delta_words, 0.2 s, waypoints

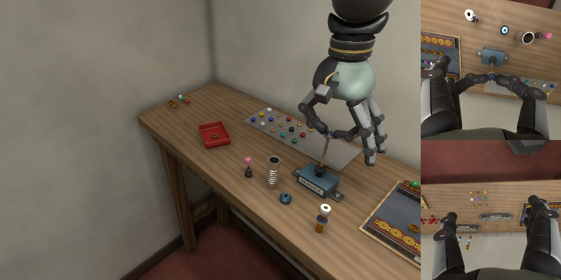R 422 186 -82, 0 100 0, -67 0 74, 126, tips 0 -75 145, 23 74 147, 0 74 147, -23 74 147. L 200 305 386, 0 100 -6, -70 4 71, 11, tips 0 17 129, 23 -78 145, 0 -12 131, -23 -79 145. Base. Camera 442, -5 61 79, 100 7 0

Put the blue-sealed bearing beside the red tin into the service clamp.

R right 0 L down 21 close 11t500492496i500500500m500512493r500500500 B500500500
